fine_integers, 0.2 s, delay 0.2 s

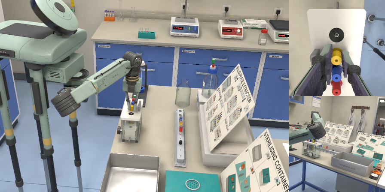R 535 -22 171, 1 0 -100, -98 -21 -1, 16. Base. Camera 992 -1361 1026, -25 84 -49, 95 30 3
53528,-2217,17125,-24384,19735,-59,1568,0,0,0

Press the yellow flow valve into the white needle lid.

53478,-2131,17125,-24516,19671,-35,2787,11,-4,0
